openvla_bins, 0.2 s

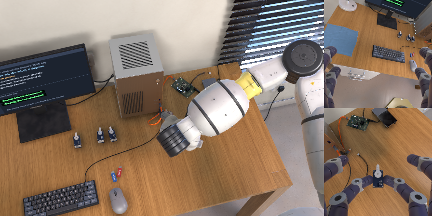R 102 84 1467, 19 -6 98, 93 34 -16, 146, tips 29 -86 235, 29 85 235, -29 24 233, -29 -25 233. L -521 438 999, -9 -33 94, 91 -42 -6, 202, tips 29 117 235, 29 -117 235, -29 -117 234, -29 117 235. Camera 1451, 3 -51 -86

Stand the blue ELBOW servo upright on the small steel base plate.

150 104 147 128 134 139 184 128 128 128 128 128 128 128 128 128 128 128 128 128 128 128 128 128 128 255 128 128 128 128 128 128 128 128 128 128 128 128
